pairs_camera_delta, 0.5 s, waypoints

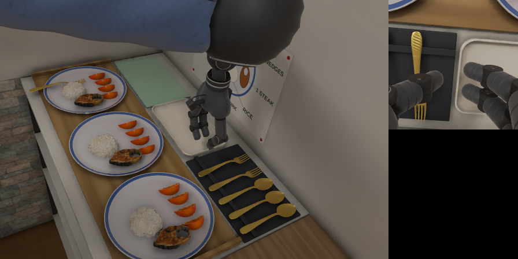R 34 22 1027, -13 74 66, -52 -62 59, 24, tips 0 -24 176, 15 22 178, -15 22 178. Base. Camera 771, 12 -74 -66

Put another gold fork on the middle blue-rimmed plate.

position x=+61 y=+49 z=-3 rotation rx=+0.1 ry=+0.0 rz=-0.5 grip=+1 thumb thumb_x=+0 thumb_y=+1 thumb_z=+0 index index_x=+0 index_y=-1 index_z=+0 middle middle_x=+0 middle_y=+0 middle_z=+0
